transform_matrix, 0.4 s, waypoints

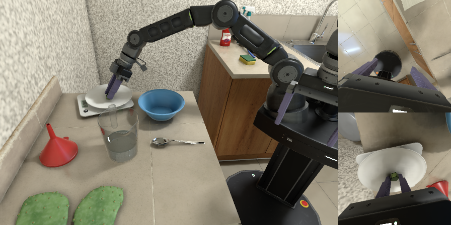R 464 -767 44, 48 -22 -85, 42 91 0, 28. L 386 -66 203, 0 0 -100, 0 -100 0, 110. Camera 914 -93 537, -64 -48 -60, -63 78 4
right matrix: -0.767 0.421 0.484 0.464 0.356 0.907 -0.225 -0.767 -0.534 0.000 -0.846 0.044; gripper: 0.028
left matrix: 1.000 0.000 -0.002 0.386 0.000 -1.000 0.002 -0.066 -0.002 -0.002 -1.000 0.203; gripper: 0.110

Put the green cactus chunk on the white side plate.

right matrix: -0.767 0.421 0.485 0.463 0.355 0.907 -0.226 -0.766 -0.535 -0.001 -0.845 0.044; gripper: 0.040
left matrix: 1.000 0.000 0.000 0.386 0.000 -1.000 0.001 -0.066 0.000 -0.001 -1.000 0.203
